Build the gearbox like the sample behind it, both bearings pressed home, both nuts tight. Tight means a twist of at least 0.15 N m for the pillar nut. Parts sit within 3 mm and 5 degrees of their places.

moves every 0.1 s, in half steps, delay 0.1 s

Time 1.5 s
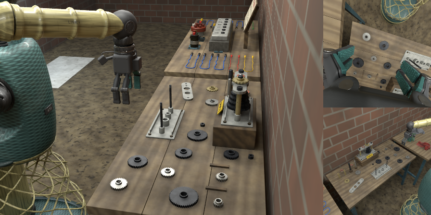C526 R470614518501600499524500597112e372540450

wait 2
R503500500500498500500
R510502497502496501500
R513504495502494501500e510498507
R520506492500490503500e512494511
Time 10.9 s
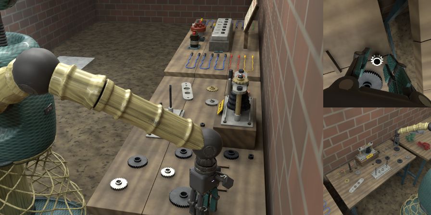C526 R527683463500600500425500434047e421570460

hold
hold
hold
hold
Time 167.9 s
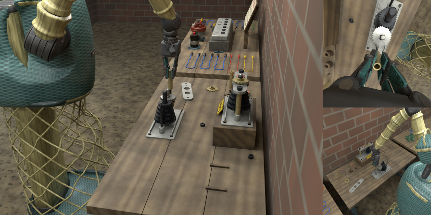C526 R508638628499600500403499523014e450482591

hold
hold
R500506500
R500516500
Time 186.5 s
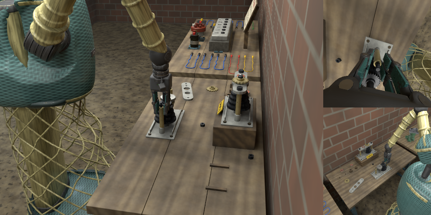C526 R497658582500600500403500524028e449498543

Re487536439
R502498501e486538441
Re486540441
Re486544441
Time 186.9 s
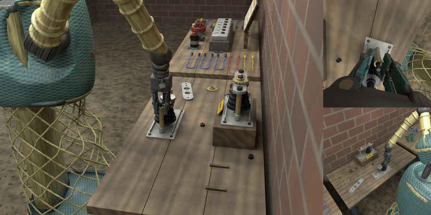C526 R497658582500600500403500524028e446506530

Re486548441
R500500500e486550441
Re486552444
R500500500e487554446
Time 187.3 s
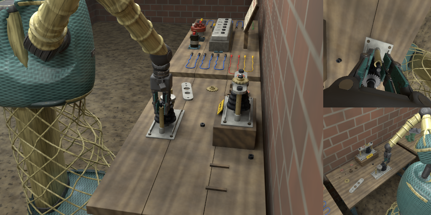C526 R497658582500600500403500524028e443516517

R500500500498500499500e485556448
Re487558452
Re486558454
R500500500e487558456
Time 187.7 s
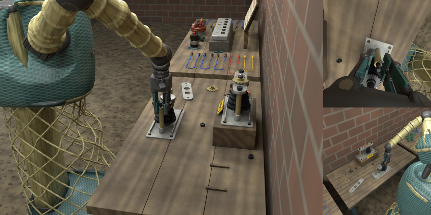C526 R497658582500600500403500524028e440529505

Re487560459
R500498500e487558464
Re487556466
R500490500500502500540e485544472
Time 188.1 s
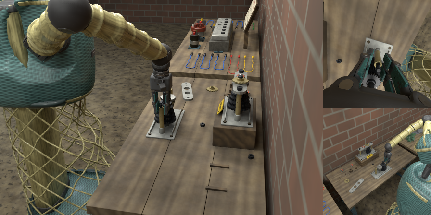C526 R497658582500600500403500524028e437542497

R500458500500510500540e477512484
R500424503500520500540e469482492
R500404507500526500540e465466497
R502396511500528500540e468460504
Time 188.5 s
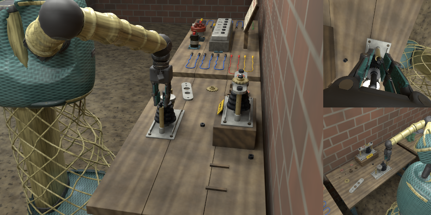C526 R497647582500600500406500534029e432545493

R505394513500532500539e475454511
R508402520499534502500e487450518
R510422534499534502500
R512450545499534502500
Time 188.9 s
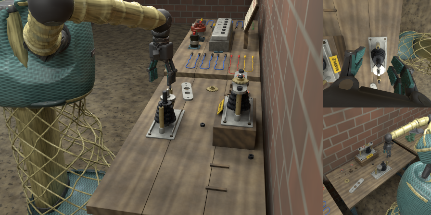C526 R498625586501600500417501556072e426536494

R517484552500536500500
R518512554500536500500e551468546
R517526556502536501500
R517528556502536501500
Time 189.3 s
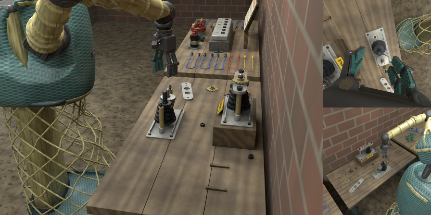C526 R502623597500600499435501576072e434526504

R516526558500538500500
R516526558500538500500e552478554
R517526556500536500500e553486553
R517528556501536498500
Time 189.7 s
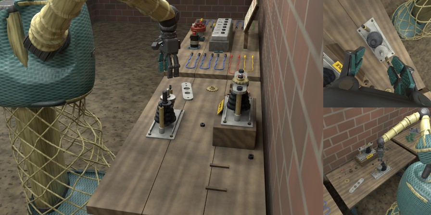C526 R505628608499600499457500590072e446520517

R517526556501536498500
R514526556500536500500
R515526555500536500500e546490560
R517526556501536498500e544494558
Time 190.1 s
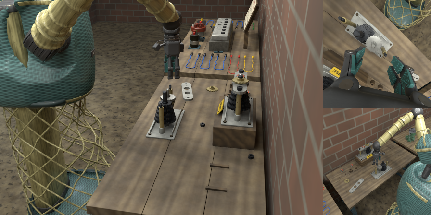C526 R509635622500600499487501599072e458515531

R518526554501536498500
R517526556500536500500
R516526558500536500500
R514526556502536501500e535498564
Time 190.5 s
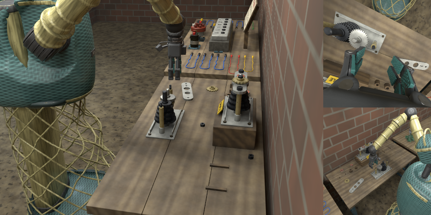C526 R513641634500600499516501599072e468513546

R515526555502536501500e534502563
R516526553501536498500e532500569
R517526556500536497500e529498570
R516526558500536500500
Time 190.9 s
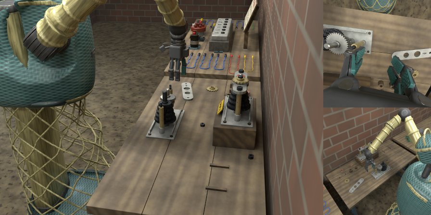C526 R516646645499600500539501592072e475512562

R515526555500536500500
R515526555500536500500
R515526555500536500500e522508569
R517526556501536498500e521510567
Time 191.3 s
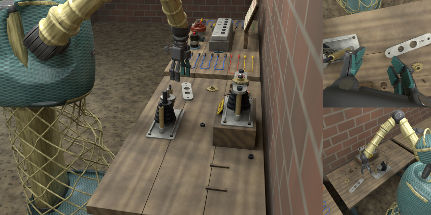C526 R520652657499600499564501577072e481513579

R517528556501536498500e519510570
R515528555500536500500e516512570
R515528555500536500500e514514571
R517528556500536500500e512514570
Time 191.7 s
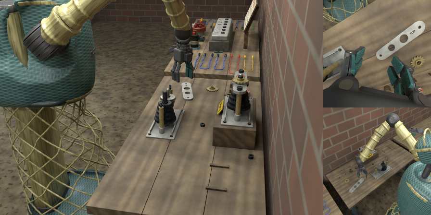C526 R524659671499600500585501553072e486516594

R515530555500536500500e512516570
R515534552501536498500e512520570
R515536552501536498500e509522570
R515540552500536500500e509526570
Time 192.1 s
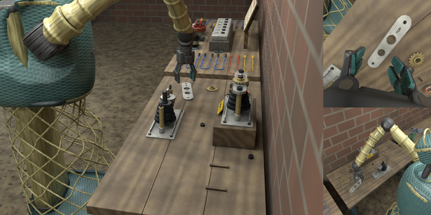C526 R527665682499600500595501531072e489520610

R513546548500534500500e510532569
R511548540500530500500e509532560
R508538523501522498500e506524541
R502524511501512498500e504514522
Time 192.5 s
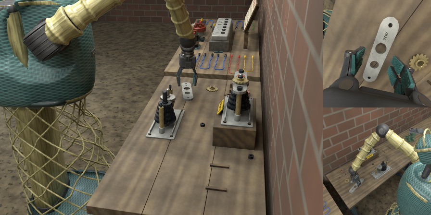C526 R531676693499600500600501503072e491527625

R500510503e501506508
Re500500503
hold
hold
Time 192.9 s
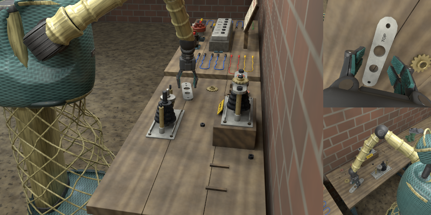C526 R531679694500600500600500500072e492529628

R501504496
R500510493
R500520493
R501528496
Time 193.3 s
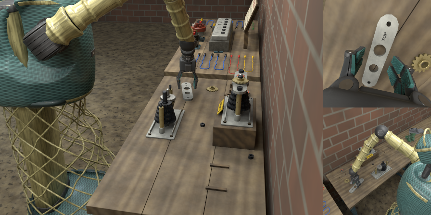C526 R531680693500600501600500500072e492529628

R500524497500502500500
R500516497e506512502
Re504508498
hold
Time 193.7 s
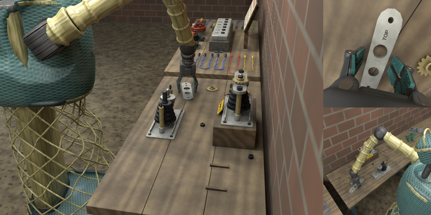C526 R531685692500600500600500499072e494532629

R500500500
R500500500500500500464
R500500500
hold
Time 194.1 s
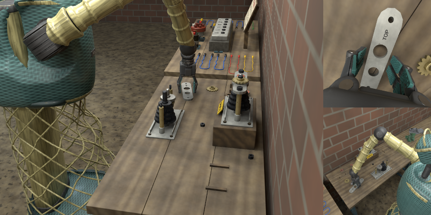C526 R531685692500600501600500499058e494532629

hold
R500498500
R500488500500498500500
R500472500500496500500
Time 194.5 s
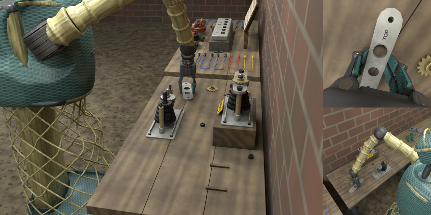C526 R531685692500600500600500499052e494532628

R498448496500484500500
R497430490500472500500e488464455
R494428484500466500500e490464441
R493436475500466500500e491470440
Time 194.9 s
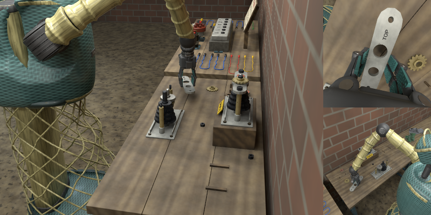C526 R531673691500600500599500515052e491526623

R491446471500464500500e491474440
R489452470500464500500e492478438
R490458466500464500500
R488462462502462501500
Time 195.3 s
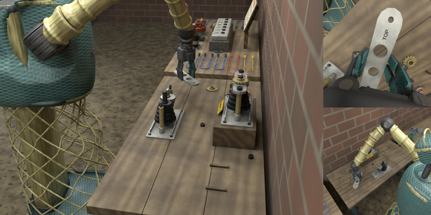C526 R529663685500600500592500538052e489520610

R488468462500464500500
R488470462500464500500
R486472461500464500500e492496438
R486476461500464500500e493500437
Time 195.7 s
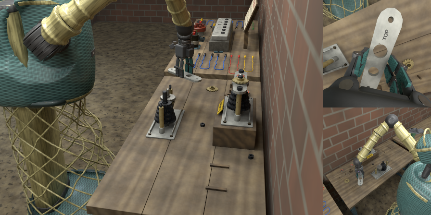C526 R526655676500600500575500566052e487516597

R487480459500464500500e493500441
R487480459500464500500e490500441
R484482460499462502500
R486482458500462500500
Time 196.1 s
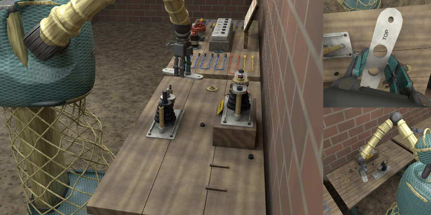C526 R523650666500600500553500585052e485516583

R486484458500464500500
R486484458500464500500e487506442
R486484461500464500500e488510440
R487484459500464500500e486508444
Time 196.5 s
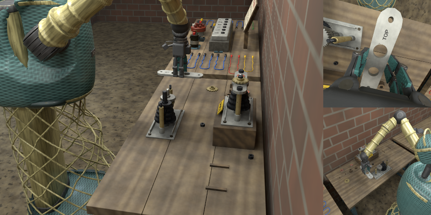C526 R519647657500600500527500596052e482516570

R486486458500464500500e484506447
R486486458500462500500e482508446
R486484458500462500500e479508446
R486484458500464500500e478508448
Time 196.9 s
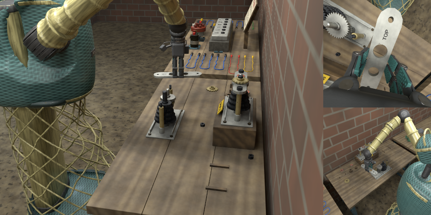C526 R516644648500600500498500600052e478518558

R486484458499464502500e478510448
R487484459500464500500e477510449
R486484458500464500500e475510448
R484484460500464500500e475512448
